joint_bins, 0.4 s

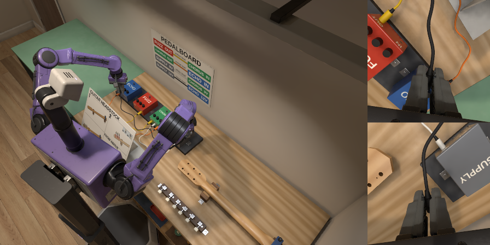R joints 143 17 17 105 -18 -55 83, 499 -213 1029, 0 0 -100, 65 76 0, 11. L joints 136 33 24 95 -30 -69 75, 534 284 1029, -1 0 -100, -50 86 0, 11. Torso joints 824. Base. Camera -171 -672 2214, 49 35 -80, 57 -82 -1

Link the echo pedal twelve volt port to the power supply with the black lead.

110 116 147 131 109 142 117 0 107 143 136 114 109 128 64 0 128 128 128 128
